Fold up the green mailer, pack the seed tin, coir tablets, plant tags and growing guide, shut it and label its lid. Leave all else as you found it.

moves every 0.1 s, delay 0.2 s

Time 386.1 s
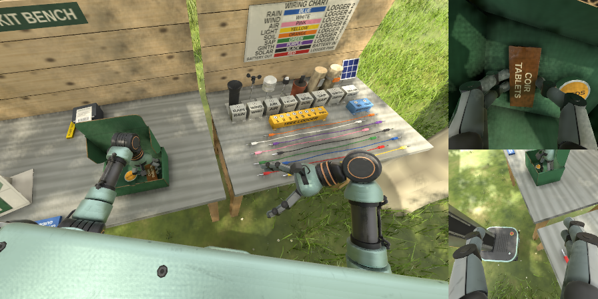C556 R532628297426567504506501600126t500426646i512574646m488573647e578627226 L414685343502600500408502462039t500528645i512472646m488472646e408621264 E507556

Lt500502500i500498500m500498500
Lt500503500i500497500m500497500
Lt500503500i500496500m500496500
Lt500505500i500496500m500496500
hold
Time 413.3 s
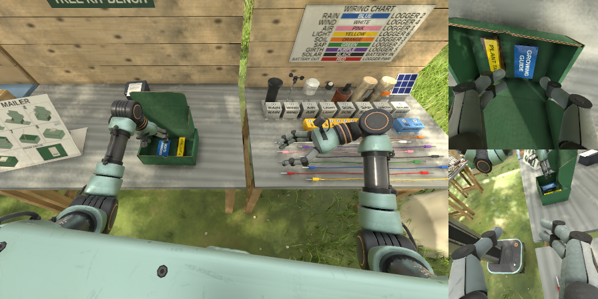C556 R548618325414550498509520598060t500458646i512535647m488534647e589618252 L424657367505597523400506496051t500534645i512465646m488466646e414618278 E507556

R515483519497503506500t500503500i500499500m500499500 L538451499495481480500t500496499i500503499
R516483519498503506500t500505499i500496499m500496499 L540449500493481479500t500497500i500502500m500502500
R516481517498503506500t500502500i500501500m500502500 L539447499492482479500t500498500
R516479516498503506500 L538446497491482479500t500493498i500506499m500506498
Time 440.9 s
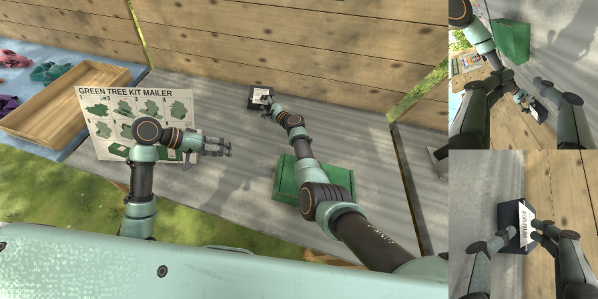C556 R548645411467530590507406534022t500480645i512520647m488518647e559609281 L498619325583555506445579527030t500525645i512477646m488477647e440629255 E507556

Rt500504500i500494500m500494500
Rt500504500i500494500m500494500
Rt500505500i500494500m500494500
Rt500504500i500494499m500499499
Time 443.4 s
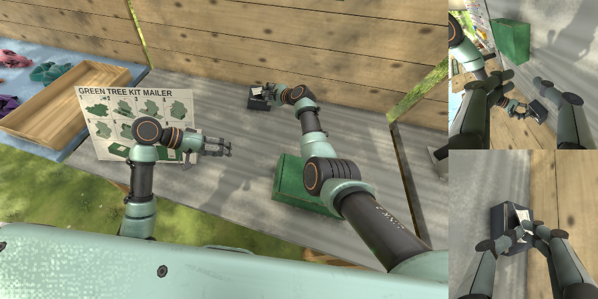C556 R548634416464553577512421560000t500494644i512504645m488504645e561596292 L498619325583555506445579527030t500525645i512477646m488477647e440629255 E507556

R502474504500500500500
R501470500502500499500
R499465496504500499500
R498462492506500499500
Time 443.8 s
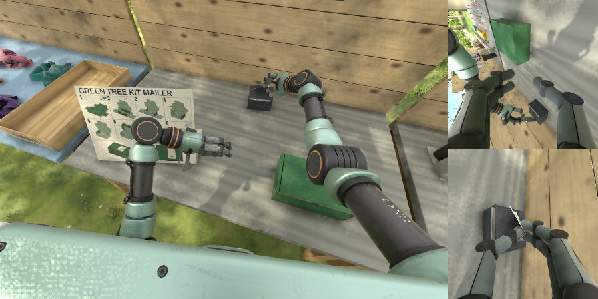C556 R549624419464555575513423563000t500493644i512504645m488505646e562590296 L498619325583555506445579527030t500525645i512477646m488477647e440629255 E507556

R498462490506500499500
R499475492504500500500
R499489496502500500500
Rt500505498i500496499m500496499
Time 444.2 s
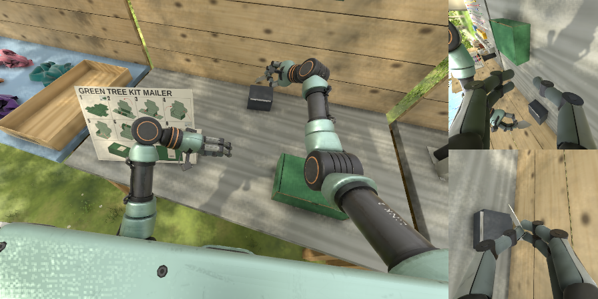C556 R548610417465551579512419558000t500493644i512504645m488505646e561594293 L498619325583555506445579527030t500525645i512477646m488477647e440629255 E507556

hold
R496500498500498500500
R479505491500490499500
R459511483500480499500
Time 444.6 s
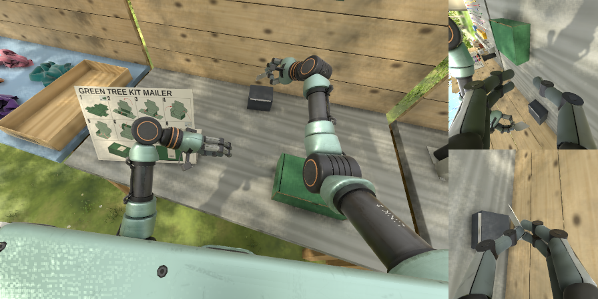C556 R548607417465550579512418556000t500493644i512503645m488504646e561595292 L498619325583555506445579527030t500525645i512477646m488477647e440629255 E507556

R448513477501475500500
R447511475503474500500
R447507472505473501500t500507497i500495498m500495498
R448503470507473503500t500508496i500494497
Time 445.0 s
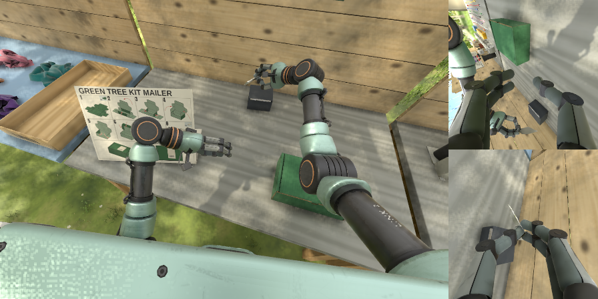C556 R534611411448550570498418557000t500493644i512503645m488504646e558596292 L498619325583555506445579527030t500525645i512477646m488477647e440629255 E507556

R450499468509473505500t500509496m500494497
R454496469510475506500
R472496479507484504500
R489497491
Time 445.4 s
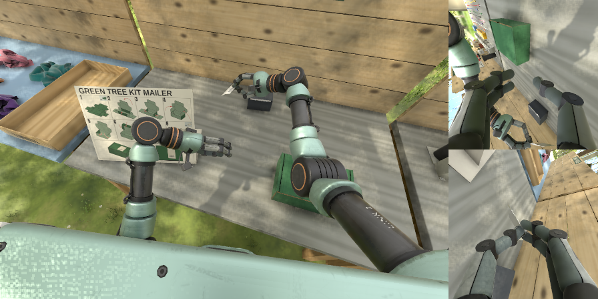C556 R511613400424542549481412544000t500493644i512503645m488504646e553597291 L498619325583555506445579527030t500525645i512477646m488477647e440629255 E507556

Rt500507497i500495498m500495498
Rt500505498i500496499m500497499
hold
hold
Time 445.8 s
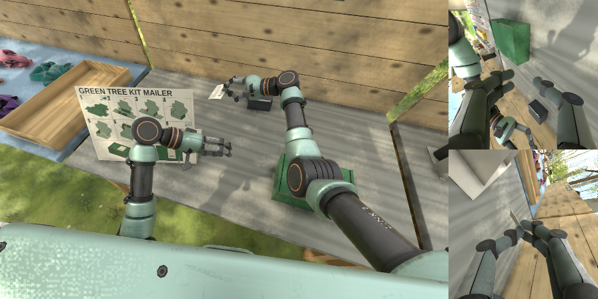C556 R503612395416536541478409536000t500494644i512503645m488504646e551597291 L498619325583555506445579527030t500525645i512477646m488477647e440629255 E507556

Ri500496498 B500501498
B498504492
B496508483
R500499498 B494513474
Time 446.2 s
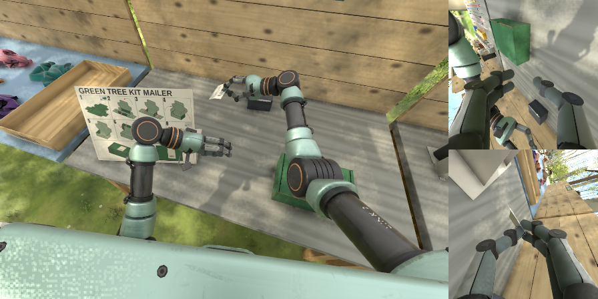C556 R503612395416536541478409536000t500493645i512503646m488504647e551597291 L498619325583555506445579527030t500525645i512477646m488477647e440629255 E507556

B493517465
B491521457
B489525447
B488528441
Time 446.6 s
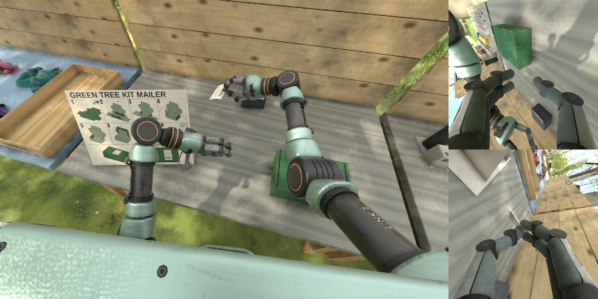C556 R504612395416536541478409536000t500493645i512503645m488504647e551597291 L498619325583555506445579527030t500525645i512477646m488477647e439629255 E507556

B487532433
B486535428
B486537424
B485540418
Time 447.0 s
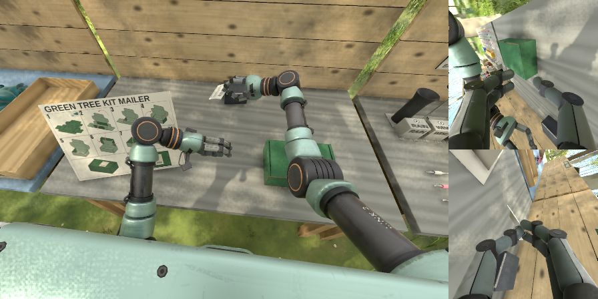C556 R503612395416536541478409536000t500493645i512503645m488504647e551597291 L498619325583555506445579527030t500525645i512477646m488477647e439629255 E507556

B484541416
B484542414
B484541415
B484542413
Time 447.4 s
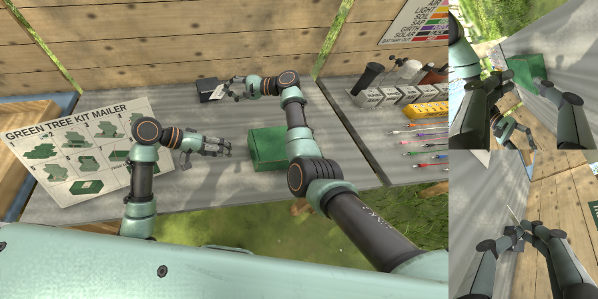C556 R504612395416536541478409536000t500493645i512503645m488504647e551597291 L498619325583555506445579527030t500525645i512477646m488477647e439629255 E507556

B484542413
B485540418
B485539419
B486537423
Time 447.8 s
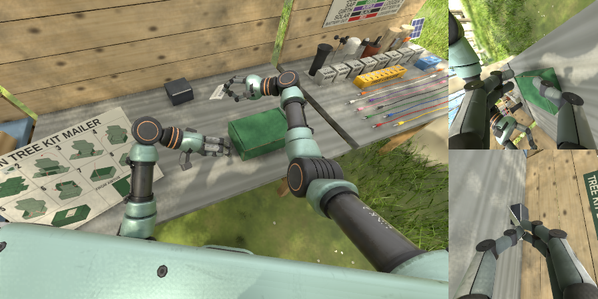C556 R504612395416536541478409536000t500493645i512503645m488504647e551597292 L498619325583555506445579527030t500525645i512477646m488477647e440629256 E507556

B486535428
B487532433
B488528442
B490525448
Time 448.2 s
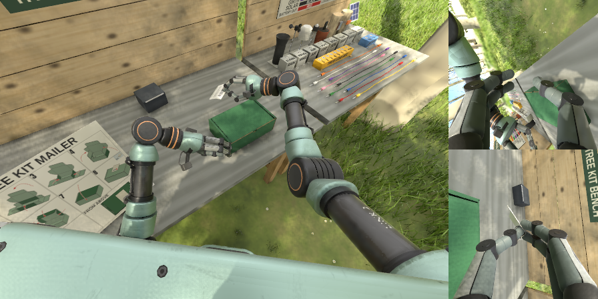C556 R504612395416536541478409536000t500493645i512503645m488504647e551597291 L498619325583555506445579527030t500525645i512477646m488477647e440629256 E507556

B491520457
B493516465
B494512474
B497508483
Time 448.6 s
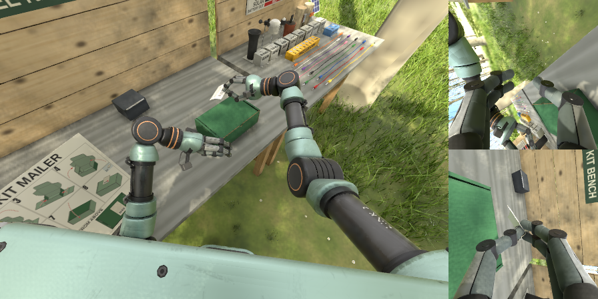C556 R504612395416537541478409536000t500493645i512503645m488504647e552597292 L498619325583555506445579527030t500525645i512477646m488477647e440629256 E507556

hold
hold
hold
hold
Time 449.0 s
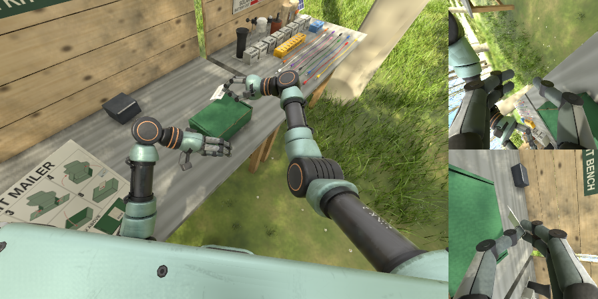C556 R504612395416536541478409536000t500493645i512503645m488504647e552597292 L498619325583555506445579527030t500525645i512477646m488477647e440629256 E507556

hold
hold
hold
hold
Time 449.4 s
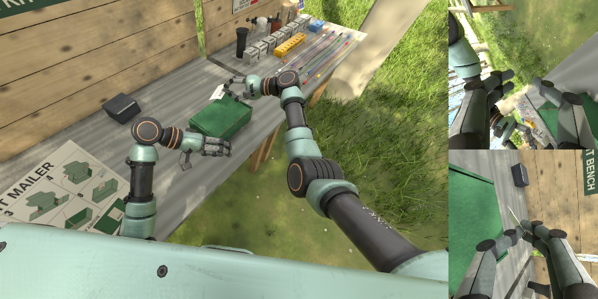C556 R504612395416536541478409536000t500493645i512503645m488504647e551597291 L498619325583555506445579527030t500525645i512477646m488477647e440629255 E507556

R497505496500499500500 L497501507491492501500t500497500i500503500m500504500
R495512492 L493503515481483501500t500495500i500505500m500505500
R496516492499499499500 L491504519477479501500m500505500
R499515494 L491504519477478501500t500495500i500505500m500505500
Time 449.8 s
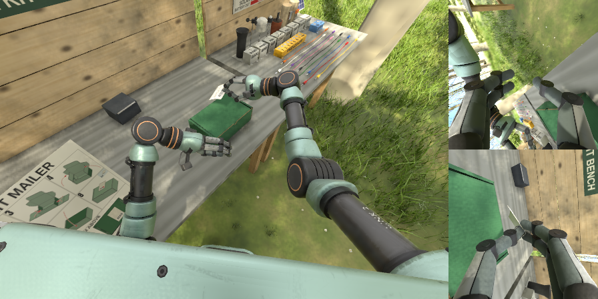C556 R503613394416536540478409536000t500493645i512503645m488504647e551597291 L498619326583556507444580522029t500524645i512478646m488478647e439629256 E507556

R501514495499499499500 L491504519477477501500t500495500i500505500m500505500
R502515495498500499500 L491504519478477500500t500495500i500505500m500505500
R502515496498500499500 L490503519478477500500t500495500i500505500m500506500
R502514496498500499500 L489502520479477499500t500495500i500505500m500506500
